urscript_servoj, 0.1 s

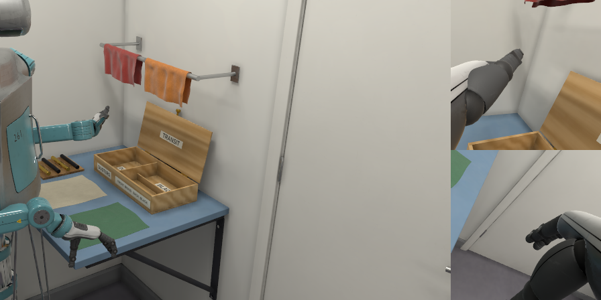R joints -21 3 -25 117 -14 -47 8, 316 -71 852, 16 5 -99, 94 31 17, 96, tips 15 -12 123, 21 106 124, 4 106 125. L joints -24 21 13 126 -51 -78 138, 311 547 1042, 72 54 -44, 48 -84 -25, 28, tips 55 -104 74, 26 -141 100, 4 -153 102. Torso joints 425. Base. Camera 521 -1281 1675, 12 93 -36, 99 -9 9
servoj([-0.3729, 0.0567, -0.4431, 2.0354, -0.2375, -0.8159, 0.1451]) # right
rq_move(0) # right
set_thumb([0.015, -0.012, 0.123]) # right
set_index([0.021, 0.106, 0.124]) # right
set_middle([0.004, 0.106, 0.125]) # right
servoj([-0.4270, 0.3580, 0.2284, 2.2030, -0.8893, -1.3594, 2.4025]) # left
rq_move(180) # left
set_thumb([0.055, -0.104, 0.074]) # left
set_index([0.026, -0.141, 0.100]) # left
set_middle([0.004, -0.153, 0.102]) # left
set_torso([0.425])
set_base([0.000, 0.000, 0.0000])

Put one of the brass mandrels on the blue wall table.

servoj([-0.3729, 0.0561, -0.4432, 2.0352, -0.2386, -0.8161, 0.1451]) # right
servoj([-0.5630, 0.3811, 0.2503, 2.2696, -0.8610, -1.3168, 2.3506]) # left
rq_move(179) # left
set_index([0.027, -0.143, 0.097]) # left
set_middle([0.004, -0.154, 0.101]) # left
set_base([0.000, 0.000, 0.0001])
